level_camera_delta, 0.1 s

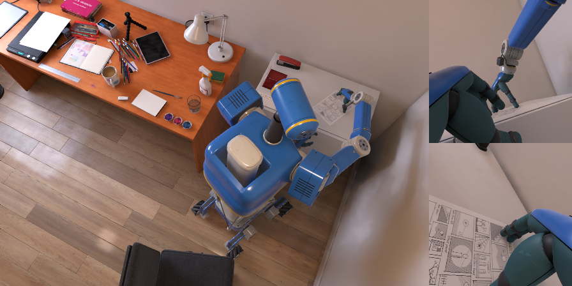R 737 1575 978, 1 100 1, -12 -1 99, 96, tips 15 -12 123, 21 106 124, 4 107 125. L 542 1577 743, 82 51 26, -29 77 -57, 25, tips 15 -19 124, 15 -74 125, 6 -44 74. Base. Camera 2389, -1 91 41, 100 1 0

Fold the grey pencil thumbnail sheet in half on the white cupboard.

R492503490499494500500t500500500i500500500m500500500 L500500500500500500499t500500500i500500500m500500500 B500500500
